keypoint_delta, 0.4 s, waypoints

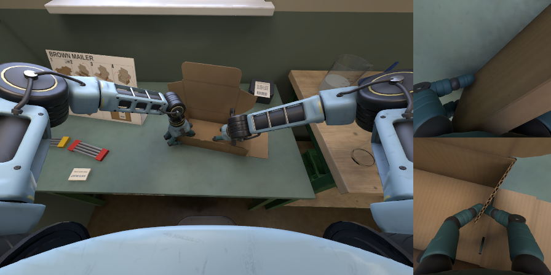R 101 564 381, 0 88 47, 100 -1 3, 0, tips 22 -4 130, 19 9 131, -19 68 128, -19 -68 125. L -113 579 361, 0 100 0, 85 0 53, 22, tips 19 20 108, 19 -18 107, -19 -18 108, -19 4 103. Base. Head 0 57. Camera 584, 0 84 54, 100 0 0

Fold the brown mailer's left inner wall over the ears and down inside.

R504513499495499501495499501t497524484i500461469m500496502r500502500 L497514501486500488519500508t500493496i500511493m500512493r500493497 B500500500 E500500
